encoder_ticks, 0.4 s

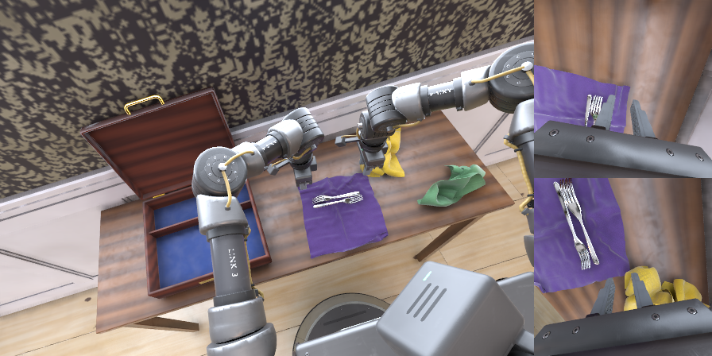R joints 111 17 -123 98 -61 17 88, 540 -164 74, 0 0 -100, 99 -15 0, 30. L joints 103 0 -112 77 -71 17 69, 564 35 62, 1 0 -100, 99 -15 1, 28. Torso joints 609. Base. Camera 128 145 883, 51 -1 -86, -26 -95 -15
3316,2246,651,3165,1349,2237,3044,30,3216,2052,776,2927,1236,2239,2830,28,609,0,0,2048

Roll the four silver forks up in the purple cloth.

3272,2220,648,3131,1362,2211,3043,30,3185,2050,764,2915,1252,2215,2823,28,609,0,0,2048
